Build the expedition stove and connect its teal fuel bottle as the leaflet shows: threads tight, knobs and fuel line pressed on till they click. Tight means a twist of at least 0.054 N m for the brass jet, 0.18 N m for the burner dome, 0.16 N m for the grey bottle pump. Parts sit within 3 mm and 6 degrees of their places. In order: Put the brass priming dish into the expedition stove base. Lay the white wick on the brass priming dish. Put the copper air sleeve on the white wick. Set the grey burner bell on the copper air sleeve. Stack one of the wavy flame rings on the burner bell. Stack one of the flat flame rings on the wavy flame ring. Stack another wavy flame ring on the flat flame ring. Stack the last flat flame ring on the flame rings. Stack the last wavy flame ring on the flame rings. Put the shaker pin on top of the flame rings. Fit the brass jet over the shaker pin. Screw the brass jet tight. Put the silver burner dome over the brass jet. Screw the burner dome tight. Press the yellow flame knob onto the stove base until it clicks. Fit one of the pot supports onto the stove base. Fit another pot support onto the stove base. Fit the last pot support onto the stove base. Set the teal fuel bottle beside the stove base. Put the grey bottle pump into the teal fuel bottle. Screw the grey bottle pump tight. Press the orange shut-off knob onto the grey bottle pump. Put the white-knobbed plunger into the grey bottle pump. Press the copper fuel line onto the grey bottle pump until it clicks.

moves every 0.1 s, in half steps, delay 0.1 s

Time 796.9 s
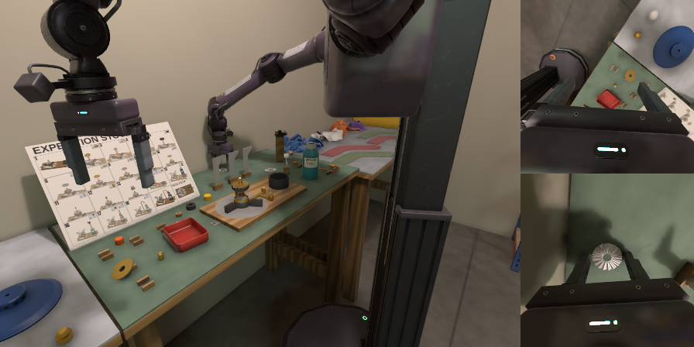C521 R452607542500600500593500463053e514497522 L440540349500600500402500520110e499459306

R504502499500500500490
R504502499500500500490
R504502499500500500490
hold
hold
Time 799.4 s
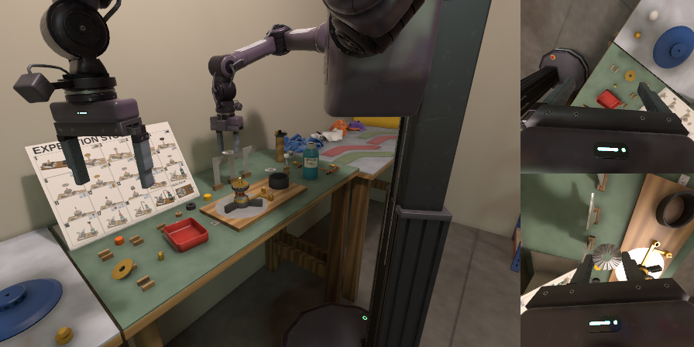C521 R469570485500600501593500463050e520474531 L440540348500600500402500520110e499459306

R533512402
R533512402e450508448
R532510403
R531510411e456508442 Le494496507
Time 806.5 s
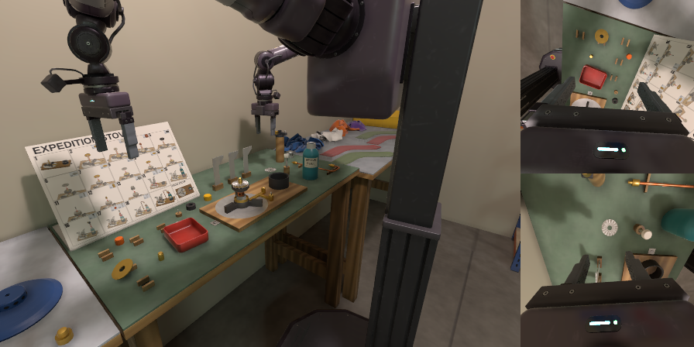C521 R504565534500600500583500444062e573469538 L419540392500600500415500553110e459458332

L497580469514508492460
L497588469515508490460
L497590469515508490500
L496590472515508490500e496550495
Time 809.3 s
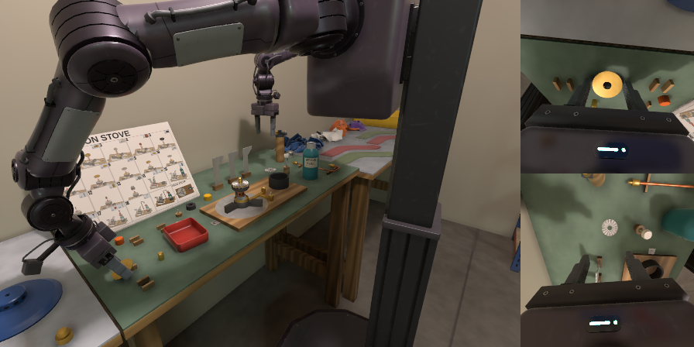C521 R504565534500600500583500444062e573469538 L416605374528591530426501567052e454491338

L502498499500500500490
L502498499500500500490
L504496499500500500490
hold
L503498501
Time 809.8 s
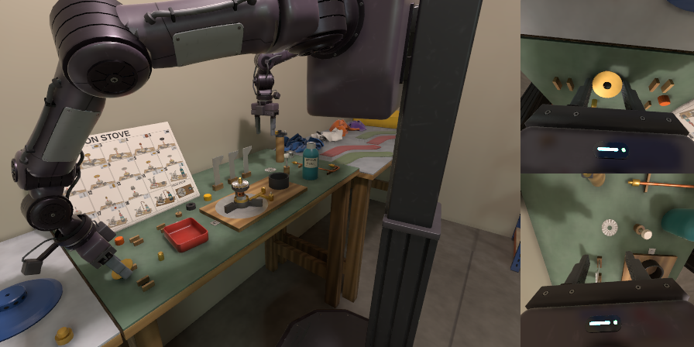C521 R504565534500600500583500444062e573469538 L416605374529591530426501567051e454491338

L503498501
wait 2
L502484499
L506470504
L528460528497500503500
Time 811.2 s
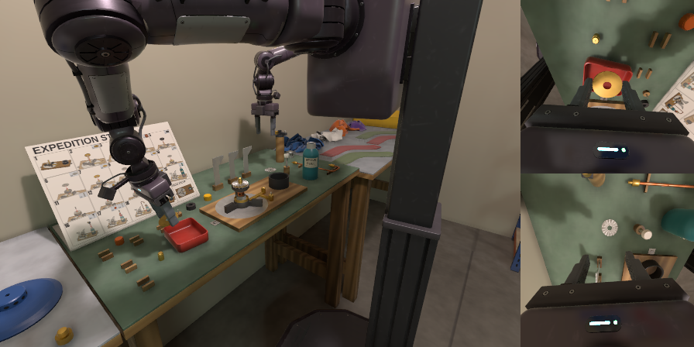C521 R504565535500600500583500444062e573469538 L440586401518596520426500567051e457482330

L569472574490500508500
L567476575490500508500
L571478574490500508500e468498589
L571480576490500508500e470492601
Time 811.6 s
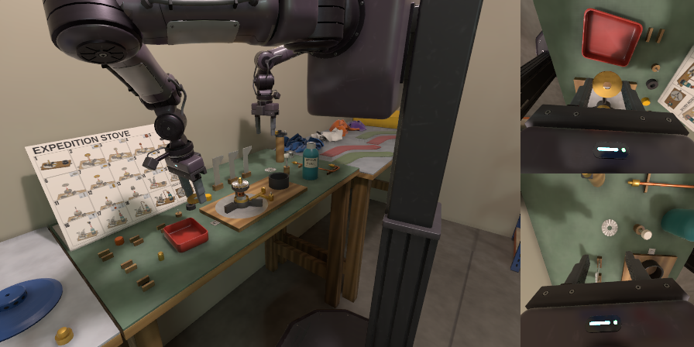C521 R504565535500600500583500444062e573469538 L455580418512599512426501567051e451482342

L570480576491500510500
L569480574491500510500
L571482574492500507500
L563492566492500507500e508494623
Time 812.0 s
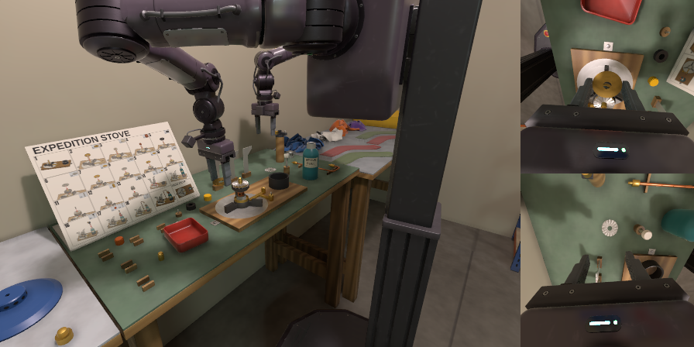C521 R504565535500600500583500444062e573469538 L470576435504600505426500567051e447481366

L553502555492500507500e516482609
L531512531e512490566
L509518507e505504524
L500514494
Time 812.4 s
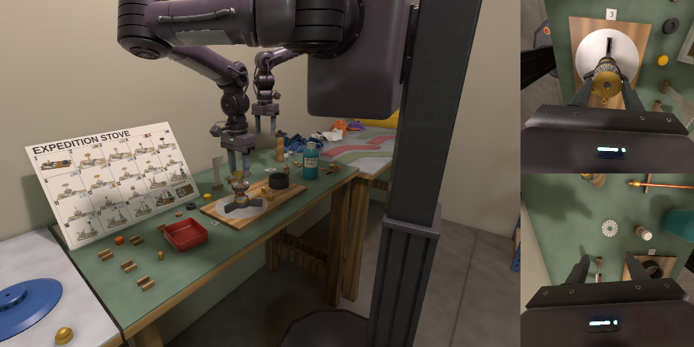C521 R504565535500600500583500444062e573469538 L481577448500600499426500567051e449479388

hold
hold
hold
L500502500
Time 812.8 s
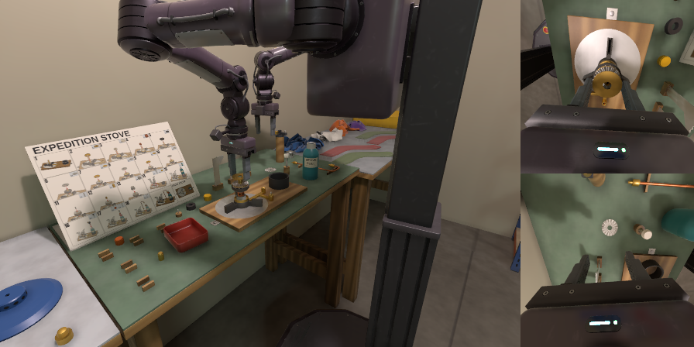C521 R504565534500600500583500444062e573469538 L481579447500600500426500567051e449479388

L499508498
L499518496
L499524496
L500518496
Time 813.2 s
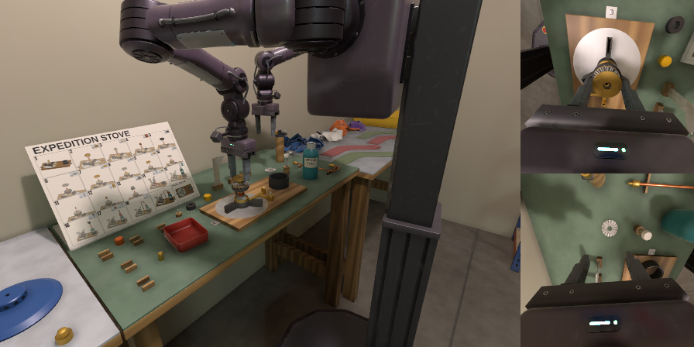C521 R504565535500600500583500444062e573469538 L481581447500600500426500567051e449481389

hold
hold
hold
L501498497501500502511
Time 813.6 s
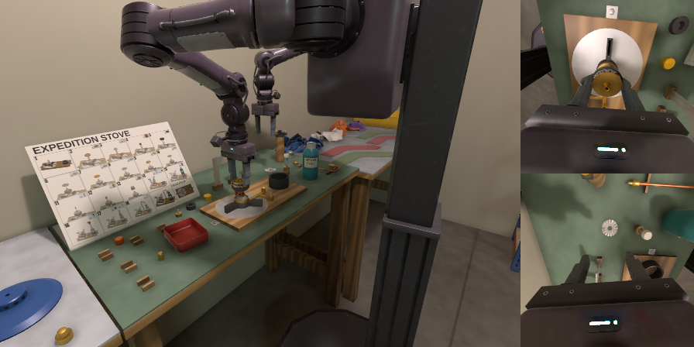C521 R504565535500600500583500444062e573469538 L481583447500600499426501567051e449482389

hold
hold
hold
hold
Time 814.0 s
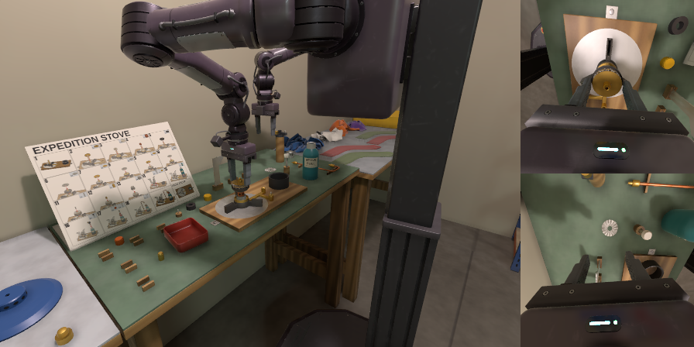C521 R504565535500600500583500444062e573469538 L481583447500600500426500567062e449482389

hold
R501502497500502500500 L501496497
R504526499500508500500 L499474498
R507554502500516500505 L493452498
R510574505500522500500 L463452493500502500500
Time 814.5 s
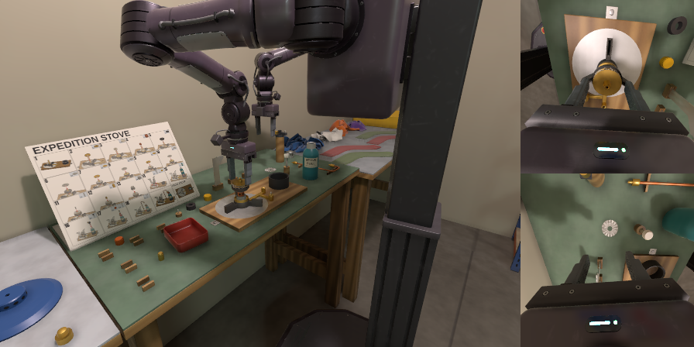C521 R504567535500600500582500442062e573470538 L481581447499600500426500567062e449481389

R513584506500526500500 L429462488500504500500
R512586504500526500500 L411470486499506498500
R510584505501524502500e480536499 L407472486499506498500e495472465
R510576503501522502500 L407472486500506500500
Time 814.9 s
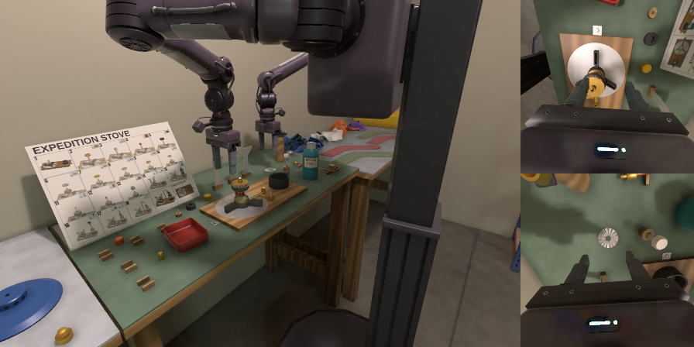C521 R507586537500600499569499428067e571479538 L467572446500600500428500569062e448475381

R510564503502518499500 L408474488501506502500
R507546502500510500500 L409480485500504500500
R502528499501504502500 L407484486500504500500
R501512497 L405488487501506502500
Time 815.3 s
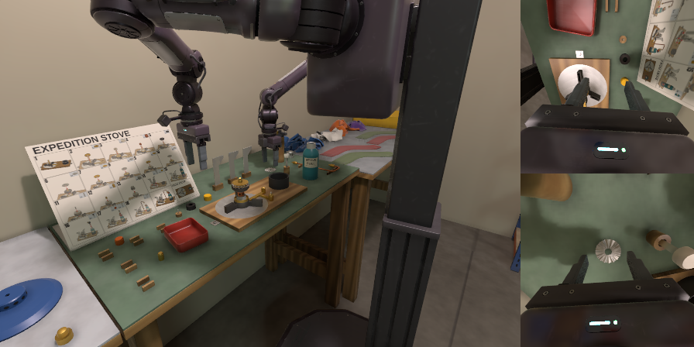C521 R508601538500600500559499419067e567485537 L446567443500600500431501572062e447470375

L405490487501506502500
L407494486500506500500
L410496487500506500500e504494526
L423498489501504502500
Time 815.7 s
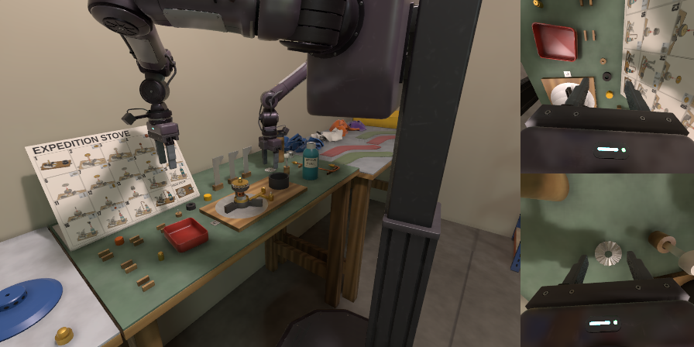C521 R508603538500600500559500419067e567486537 L425565441500600500434501575062e447470375

L443498492501502502500
L472500494
hold
hold
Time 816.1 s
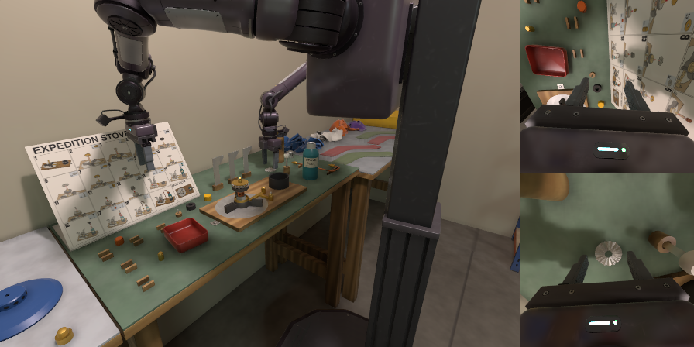C521 R508603538500600500559500419067e567486537 L411565439500600500436500577062e448469379

hold
hold
hold
R499498498 L501500497
L500500496
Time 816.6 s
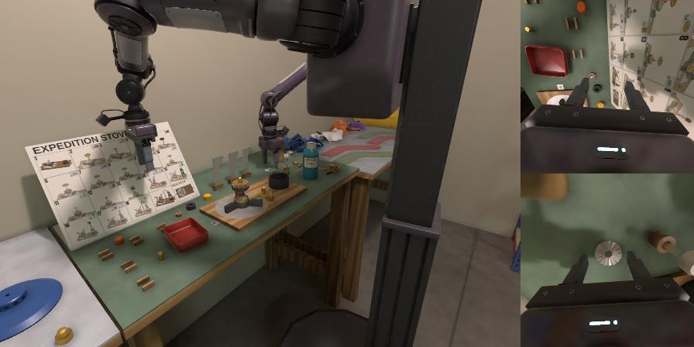C521 R508602538500600500559500419067e567486537 L412565439500600500436500576062e448469379

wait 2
R501498497
hold
R500504496
R502514495
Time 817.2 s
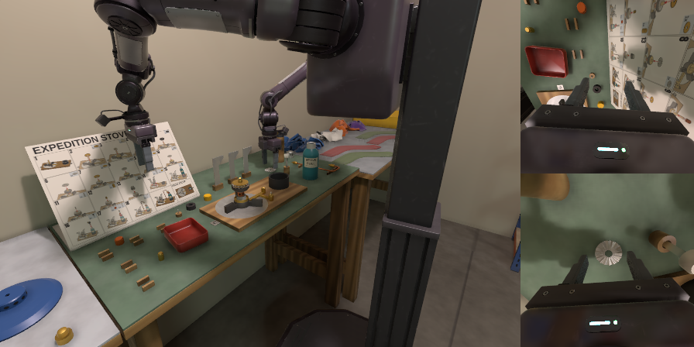C521 R508602538500600500559500419067e567486537 L411565439500600500436500576062e448469379

R502520495
R502520495
R501514497
hold
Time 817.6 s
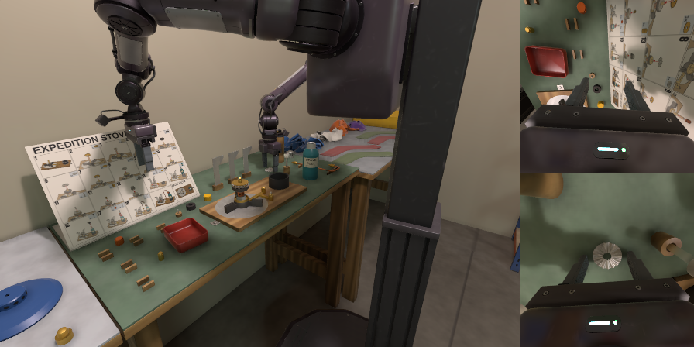C521 R508607537500600500559500419067e566489536 L411565439500600500436500576062e448469379

R502500499500500500460
R502500499500500500460
R502500499500500500460 L502500499
hold
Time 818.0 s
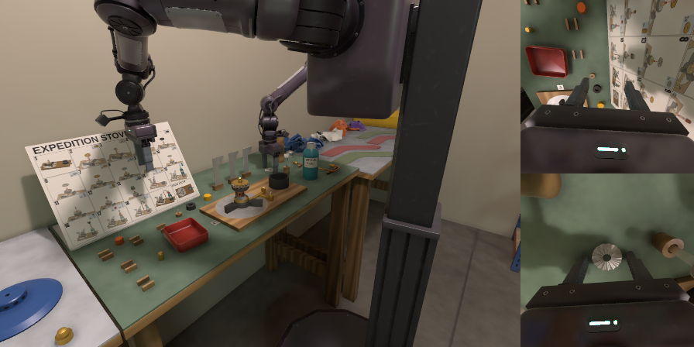C521 R508607537500600500559500419066e565489536 L411565439500600500436500576062e448469379

R501500497500500500460
R501500497500500500490
R501500497500500500490
R501500497500500500490
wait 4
R501488497
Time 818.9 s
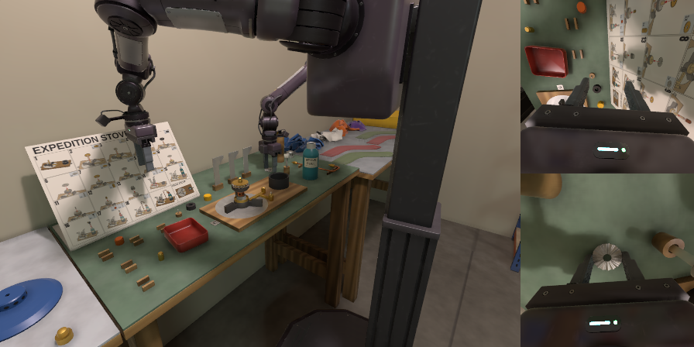C521 R508607537500600500559500419050e565489536 L411565439500600500436500576062e448469379

R500472494
R491456465500496500500
R483448434500492500500e485476499
R477444417500490500500e475476497
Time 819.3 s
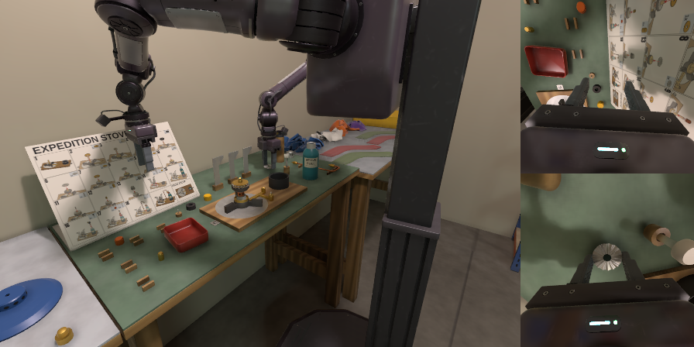C521 R506600532500600500560500420050e567487537 L411565440500600500436500576062e448469379

R476446413500490500500e467478493
R475456411499490498500e457488488
R473466407499490498500e449494485
R475472405500490500500
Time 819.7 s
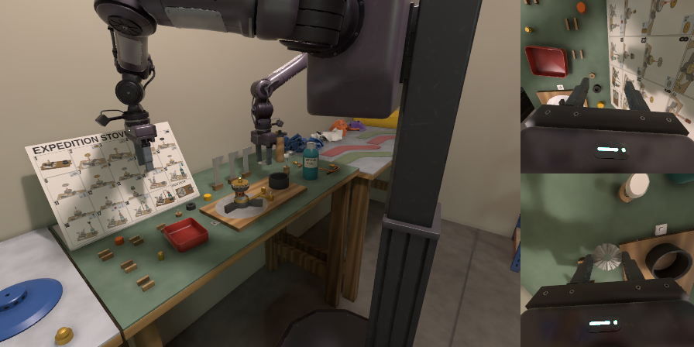C521 R501590513500600500566500425050e561482536 L411565439500600500436500576062e448469379

R472470404500490500500
R474470403500490500500
R474472403500490500500
R474472403498490501500e435494463
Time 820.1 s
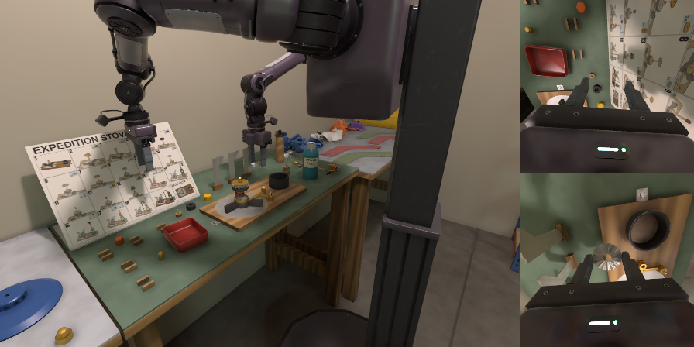C521 R494584492500600501572500431050e549481531 L411565439500600500436500576062e448470379

R475474405498488501500
R473474406500488500500
R474476403500490500500
R474476403500490500500
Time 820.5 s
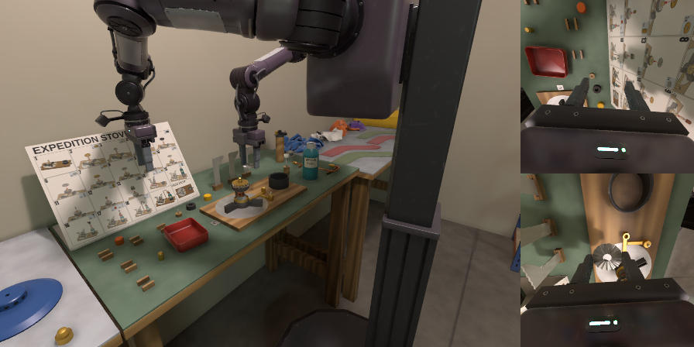C521 R488578470500600500578500437050e535480522 L411565439500600500436500576062e448469379

R475478407500490500500e438480433
R478488414498490501500e445470433
R480500431498492501500
R491514460500496500500
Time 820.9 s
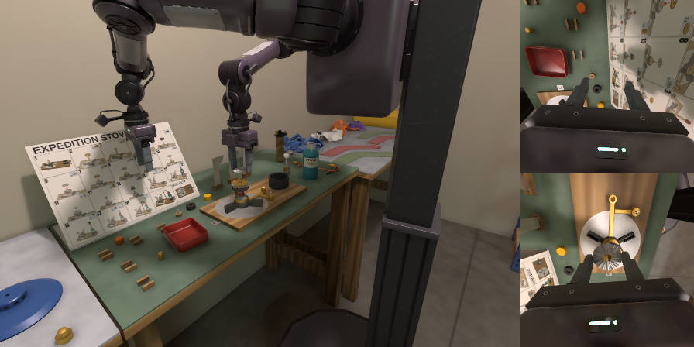C521 R482575450500600500582500443050e521477508 L411565439500600500436500576062e448469379

R499520487
R501512502
hold
hold
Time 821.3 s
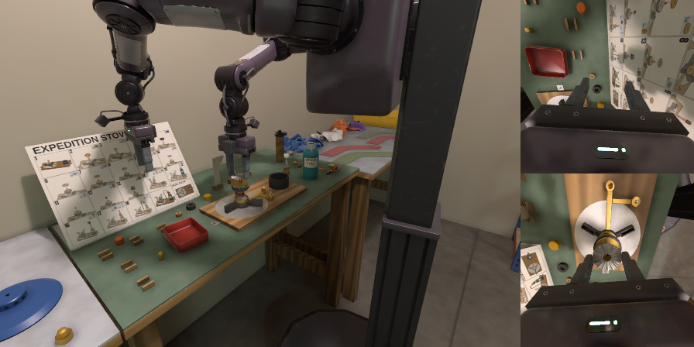C521 R480578447500600500583500444050e518479503 L411565439500600500436500576062e448469379

hold
hold
hold
R505498502
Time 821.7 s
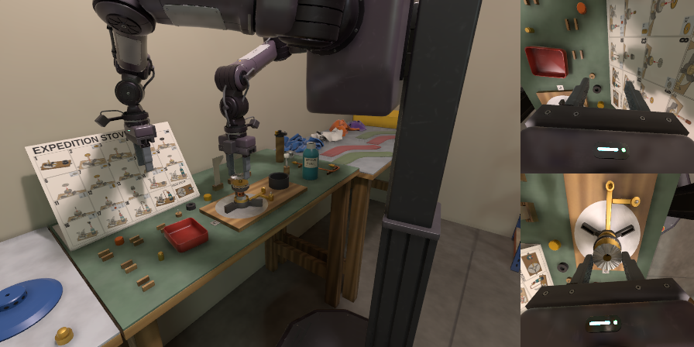C521 R481578447500600500583500444050e518479503 L411565439500600500436500576062e448469379

hold
hold
R503500501
hold
hold
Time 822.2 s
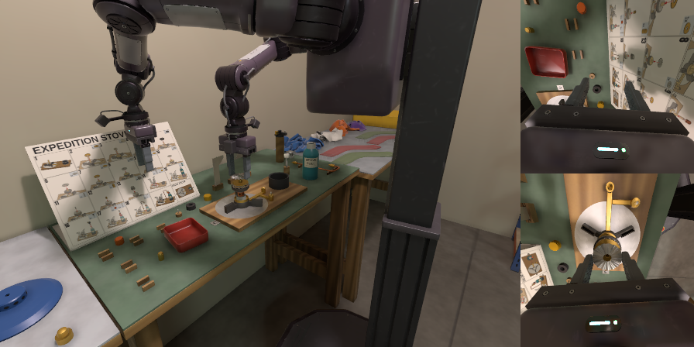C521 R481578447500600500583500444050e518479503 L411565439500600500436500576062e448469379

R504502500
R505508502
R505518502
R503522501
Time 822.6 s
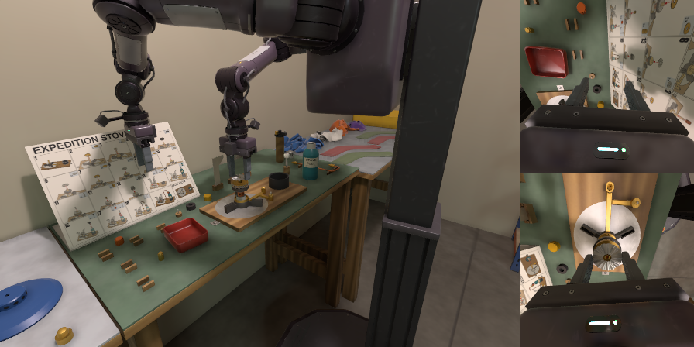C521 R481580447500600500583500444050e518480503 L411565439500600500436500576062e448469379

R502514499
hold
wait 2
R503498501500500500512
hold
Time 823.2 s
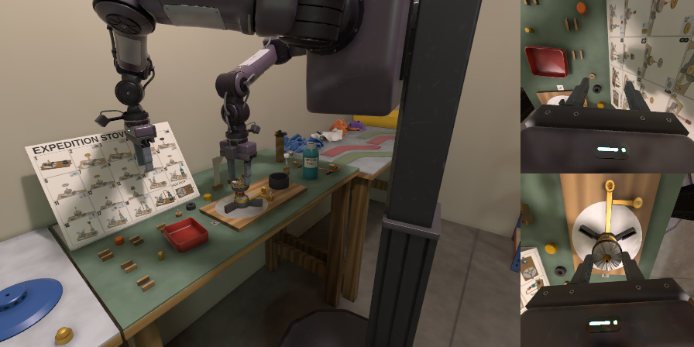C521 R481582447500600500583500444050e518482503 L411565439500600500436500576062e448469379

hold
hold
R502486499 L513510499
R502464499 L528534500
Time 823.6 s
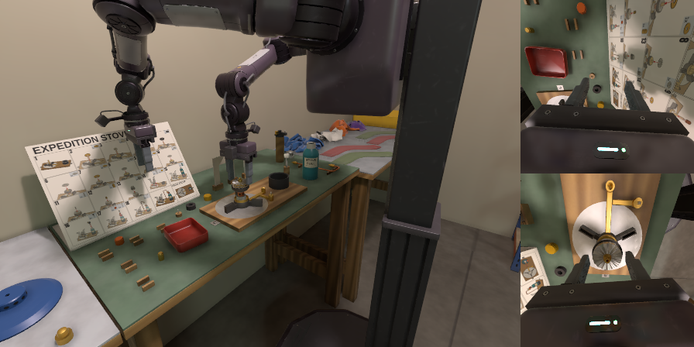C521 R481582447500600500583500444062e518482503 L411565439500600500436500576062e448469379

R510454522501502502500 L542556499500500500460
R525460559500506500500 L549568501500500500460
R536466583500508500500 L552574502500500500460
R537466593500508500500e560470567 L553576504
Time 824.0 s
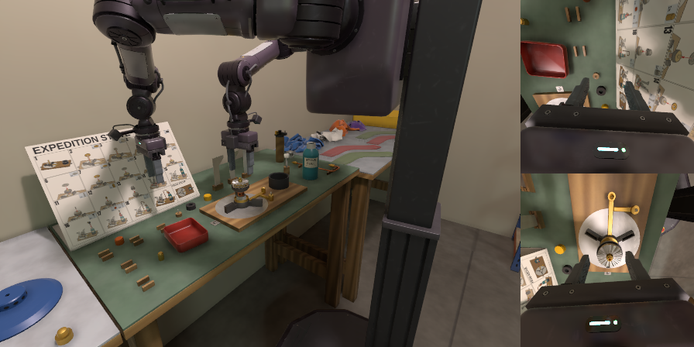C521 R483574453500600500582500442062e522477509 L419577439500600500436500576062e447474378

R537466593500510500500e567464564 L548572501501500502471
R537468591500510500500e567454552 L539564500
R536470589499508498500e568460545 L527550498
R534468590500510500500e574472543 L512534498
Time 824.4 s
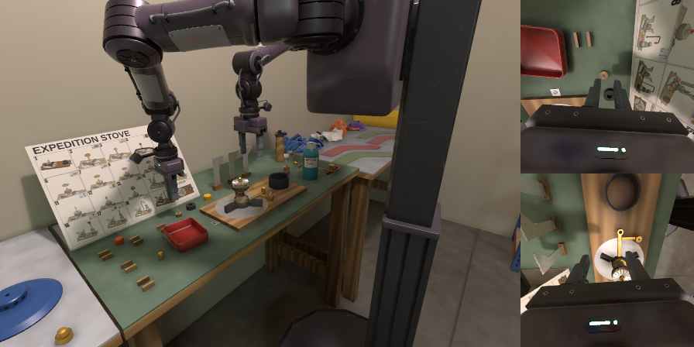C521 R491567474499600500577500437062e537469523 L429593439500600500436500576022e447483379

R538472590500510500500e579482540 L504522499
R537474593500510500500
R537478593502510499500
R537480593501510497500 L504498499
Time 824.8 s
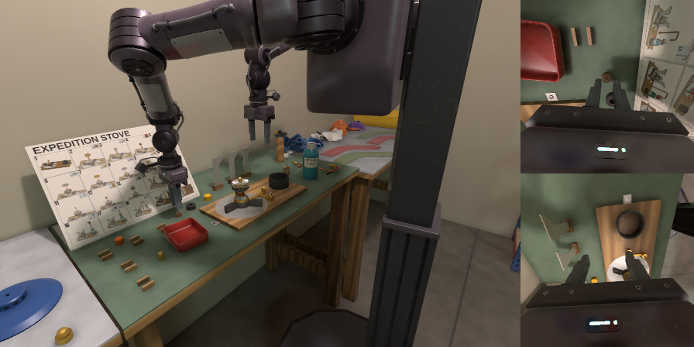C521 R499561494499600500572500431062e556464533 L430598439500600500436500576020e448486380

R537480593500510500500
R537482591500510500500e566496511
R537486593502510499500
R535488594502510499500
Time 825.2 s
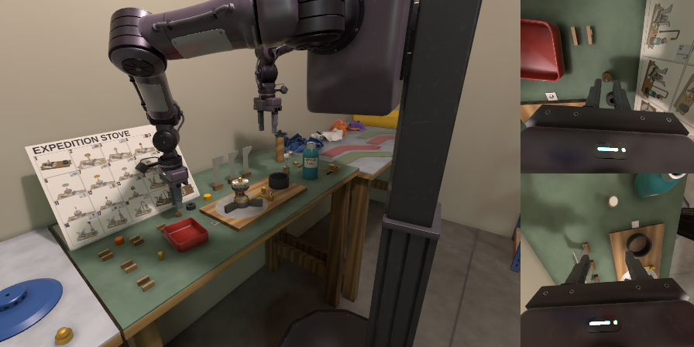C521 R507557515500600499567500426062e573463537 L430598439500600500436500576020e448486380

R535492594502510499500
R537492593502510499500
R537494593500510500500e532502499
R537496593500510500500
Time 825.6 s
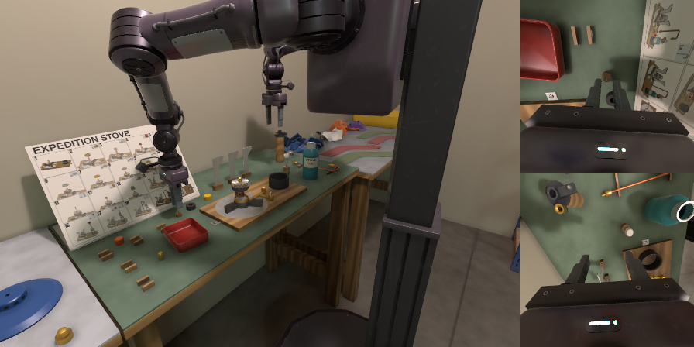C521 R515555537500600500561500421062e586465538 L430598439500600500436500576020e448486380

R535496594502510499500
R537498591502510499500
R533500582502508499500
R527500567502506499500
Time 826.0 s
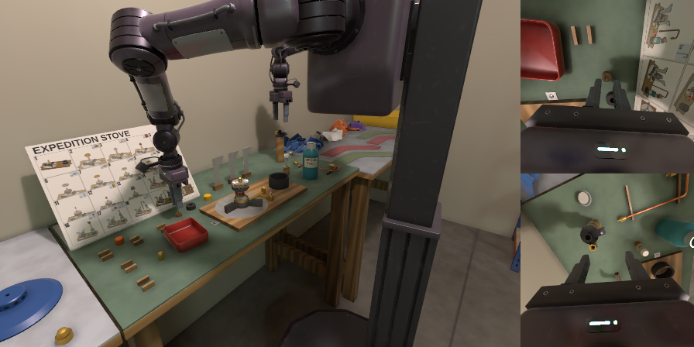C521 R523555558500600499554499416062e591466537 L430598440500600500436500576020e448486380

R518498542502504499500
R508498514
hold
hold
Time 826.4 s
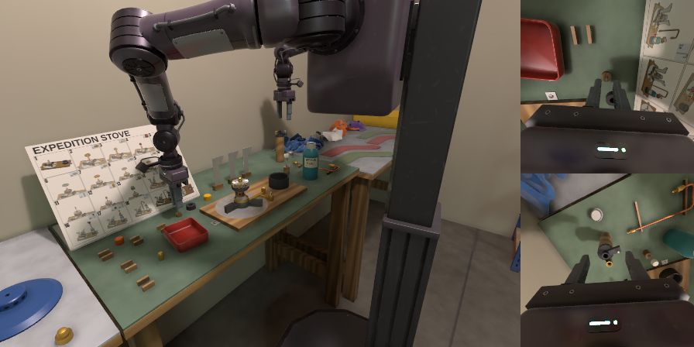C521 R527555569500600499552499415062e591467538 L430598440500600500436500576020e448486380

hold
hold
hold
R498498494
hold
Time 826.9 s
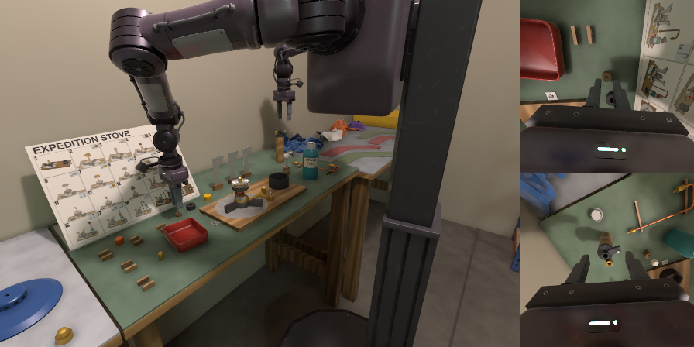C521 R527555569500600500552500414062e591467538 L430598440500600500436500576020e448486380

R500496496
hold
hold
L500508494
L497518493
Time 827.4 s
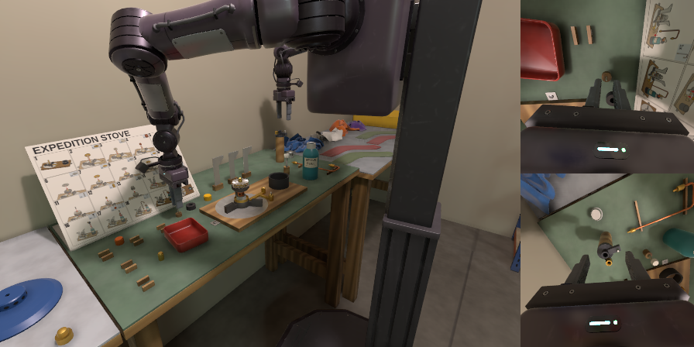C521 R527555568500600500552500415062e591467538 L430598439500600500436500576020e448486380

L500522494
L500518496
L501510497
L501502497
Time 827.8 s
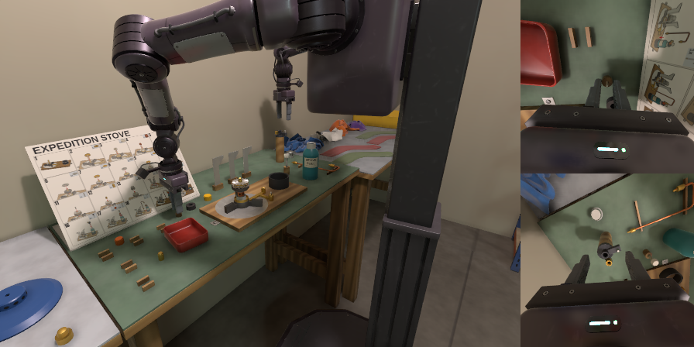C521 R527555568500600500552500415062e591467538 L430603439500600500436500576020e448489381

hold
L501498497500500500480
hold
hold
hold
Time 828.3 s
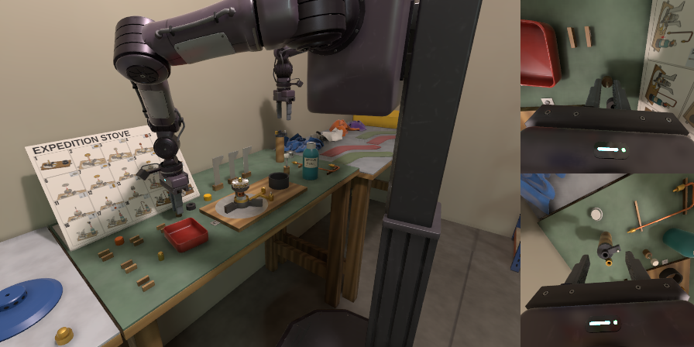C521 R527555568500600500552500415062e591467538 L430603439500600500436500576013e448489381

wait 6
L499498496
hold
hold
L500476496
L505452496e494470496
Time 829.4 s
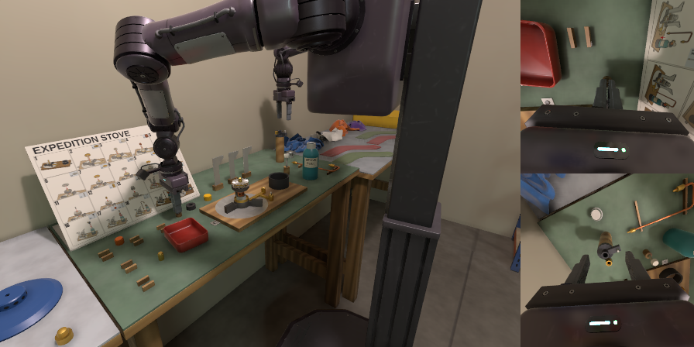C521 R527555568500600500552500415062e591467538 L430603439500600500436500577002e448489381

L532444501
L563448508
L574448510
L579448511
